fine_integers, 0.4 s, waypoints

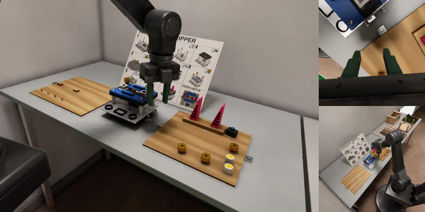R 436 -314 108, 0 0 -100, 70 -72 0, 42. Base. Camera -116 -477 399, 85 24 -47, 31 -95 7
43565,-31352,10845,-29092,-11791,-41,4219,0,0,0

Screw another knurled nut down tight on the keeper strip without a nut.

36077,-41188,5986,-25517,-18381,-66,4219,6,1,0
